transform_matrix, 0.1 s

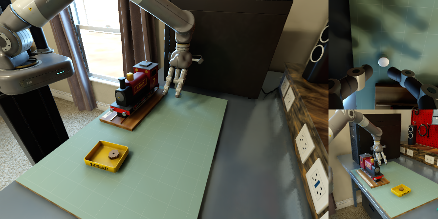R 582 442 77, 0 0 -100, 16 -99 0, 25, tips 0 -31 175, 30 121 160, 0 17 175, -30 118 162. Base. Camera 938 -273 456, -44 71 -55, 84 54 2
matrix: 0.988 0.156 -0.004 0.582 0.156 -0.988 -0.002 0.442 -0.004 0.001 -1.000 0.077; gripper: 0.025; thumb: 0.000 -0.031 0.175; index: 0.030 0.121 0.160; middle: 0.000 0.017 0.175; ring: -0.030 0.118 0.162
base: 0.000 0.000 0.000

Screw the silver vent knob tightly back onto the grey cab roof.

matrix: 0.988 0.156 -0.004 0.583 0.156 -0.988 -0.002 0.441 -0.004 0.001 -1.000 0.060; gripper: 0.027; thumb: 0.000 -0.031 0.176; index: 0.030 0.124 0.157; middle: 0.000 0.028 0.178; ring: -0.030 0.123 0.158
